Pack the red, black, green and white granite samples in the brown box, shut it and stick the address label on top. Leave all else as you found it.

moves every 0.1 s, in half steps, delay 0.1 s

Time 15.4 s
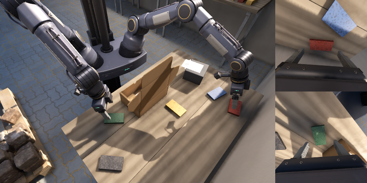C552 R468654345521598501499499600080e409545381 L627656363530594484547500588110e560573427

hold
hold
hold
hold
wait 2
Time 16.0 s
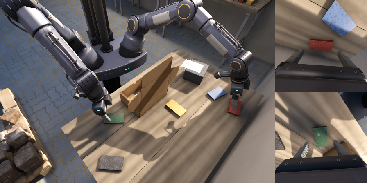C552 R468656344521598501497500600080e409546380 L627656363530594484547500588110e560572427

R501498503
hold
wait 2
R504522500
R511544502
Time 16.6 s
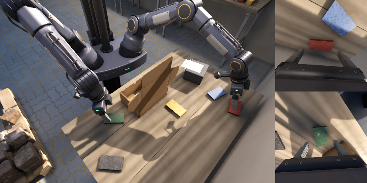C552 R468656344521598501497500600080e409546380 L627656363530594484547500588110e560573427

R512552500
R509544501
R508538503
R508534503
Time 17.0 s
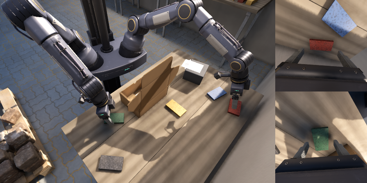C552 R471665344521598501497500600080e414550374 L627656363530594484547500588110e560573427

R503522502
hold
hold
hold
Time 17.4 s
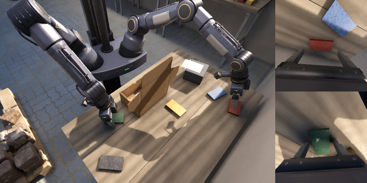C552 R472671344521598501497500600080e417553371 L627656363530594484547500588110e560572427

R498498499500500500460
R498498499500500500460
R499498502500500500460
hold
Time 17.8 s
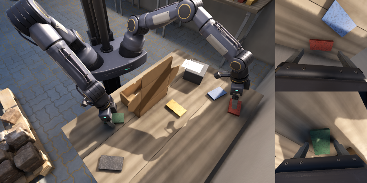C552 R472670344521598501497500600079e417553371 L627656363530594484547500588110e560572427

R499498502500500500460
R499500502500500500460
R499500502500500500490
R499500502500500500490
R499494502500500500490
R499470502
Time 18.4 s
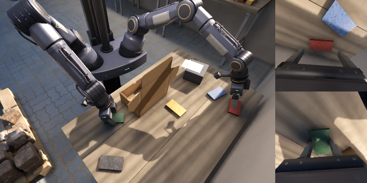C552 R472670344521598501497500600054e417553371 L627656363530594484547500588110e560572427

R498438506500502500500
R495410518500512500500
R496396533500522500500
R509396550500536500500
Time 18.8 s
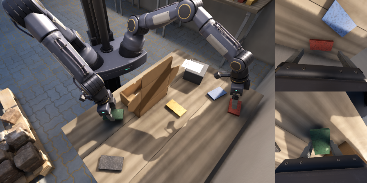C552 R471659346521598500501500600054e413547378 L627656363530594484547500588110e560572427

R526414564500544500500
R556446566500548500500
R584474562500548500500
R602492559501546498500e585494523
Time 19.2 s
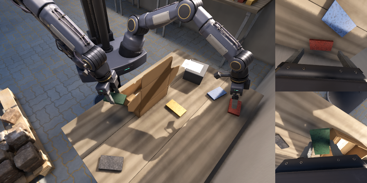C552 R477641357520598493530500595054e411538394 L627656364530594484547500588110e560573427

R603498558501544498500e593500525
R599498557501542498500
R592498553500538500500
R569498541498530499500
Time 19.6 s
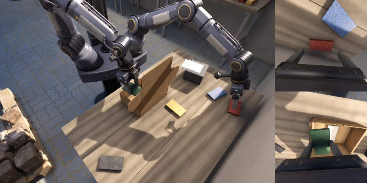C552 R499641370517598488559500581054e430537399 L627656363530594484547500588110e560573427

R549498531499522497500
R522498514501512498500
hold
hold
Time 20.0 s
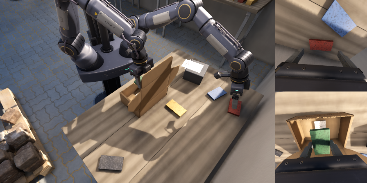C552 R511641376514598485572500569054e440539404 L627656364530594484547500588110e560572427

hold
hold
hold
R501526498 L504520498
R502556497 L509540494500498500500
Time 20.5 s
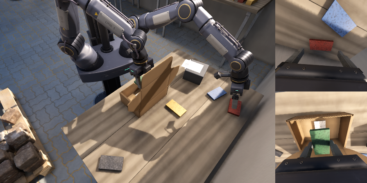C552 R511641376514598485572500569054e440539404 L627656364530594484547500588110e560573427

R502576497 L511548493
R498580499 L511542493
R494568501 L510536495
R496552502 L508532495
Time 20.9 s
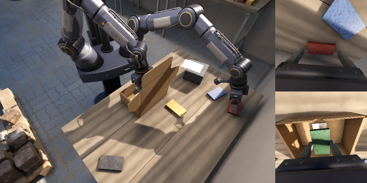C552 R512656375514598485572500569054e449544401 L630665362530594484546500589110e562580424

R497542501 L502518497
R497532501
R496516502
hold
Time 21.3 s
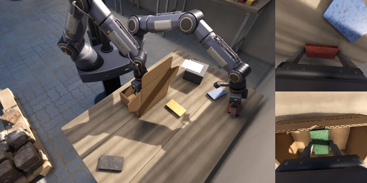C552 R512666375514598485572500569054e455548400 L631670361530594484546500589110e563584423

hold
R498500499500500500526 L499498502500500500460
L499498502500500500460
L497498501500500500460
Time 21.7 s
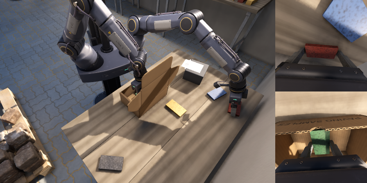C552 R512667375514598485572500569055e456548400 L631670361530594484546500589110e563584423

hold
L496496502500500500460
L496496502500500500490
R498494503 L496492502500500500490
R498468503 L495468504500500500490
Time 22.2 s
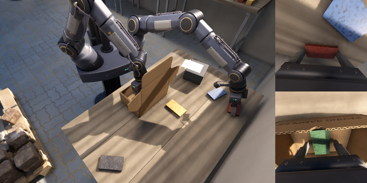C552 R512667375514598485572500569080e456548400 L631670361530594484546500589099e563584423

R496440500500498500500 L489438510
R486412496500494500500 L469420530499502497500
R470400488499492502500 L445420553501504498500
R443412474501486503500 L428434570500506500500
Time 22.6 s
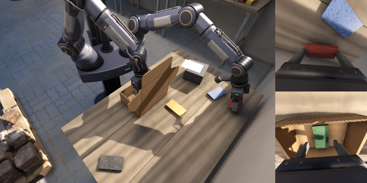C552 R511656375514598486571500571080e448543401 L629660364530594484547500588099e561575427

R418436461502478504500 L419452579500508500500
R402466450503476507500 L416464582500508500500
R395486446503474507500 L415464583502506501500
R395498441503472507500 L415464583502506501500
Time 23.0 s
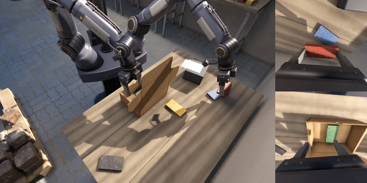C552 R495641367513598489560501580080e428538398 L612649380530594482551500586099e551553442

R399502432502472508500 L411464581500506500500
R417508417502470508500 L406466578500506500500
R440512403502470508500 L402470573502508501500
R466520393503470507500 L397474565502508501500
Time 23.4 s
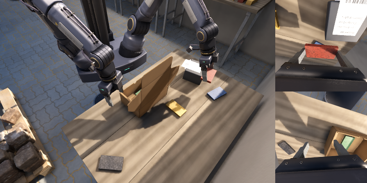C552 R475642352510599493542502591080e416538392 L594642397529594481555500583099e540540459

R488524388501472506500 L396478560502506501500
R499526388501474506500 L394478556500506500500
R505526387500474507500 L393478551500508500500
R506528388500474507500 L388482536502508501500
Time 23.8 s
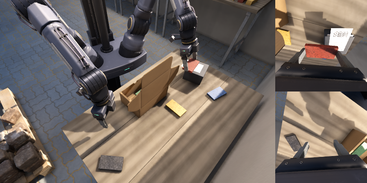C552 R471647328507600497522501598080e420548378 L572637410528594479560500580099e530535480

R506528388501474506500 L385488513502508501500
R506526393500474504500 L389496477500508500500
R506522400500476504500 L394502447500508500500
R504518422500482504500 L405506426502506501500
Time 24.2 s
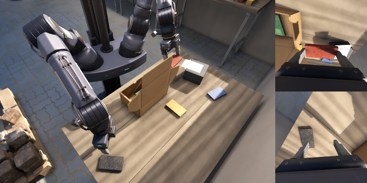C552 R472653304502600500502500600080e428564362 L548635413527594478564500576099e528536490

R503512443499488502500 L411508413499506502500
R502504471499494502500 L413510410499508502500
L414510411499508502500
L419510414500506500500e484508393
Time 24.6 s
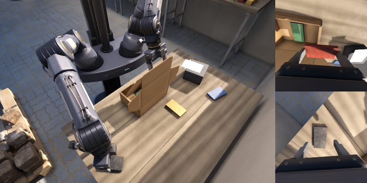C552 R473656291500600501493499600080e433578356 L529637395525594477568499573099e528534469

R499498502498500499500 L425510420498506499500
L441508439497506501500
L457504456
L478500479500502500500
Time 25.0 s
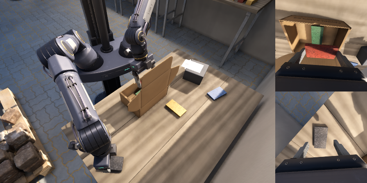C552 R473656291500600500492500600080e433577356 L513640379524594476571499570099e524536450

hold
hold
hold
R501498503
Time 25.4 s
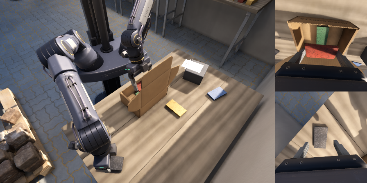C552 R473656291500600500493500600080e433577356 L510640376524594476572499569099e522537447

hold
R502498504 L503500502
hold
L501498503
hold
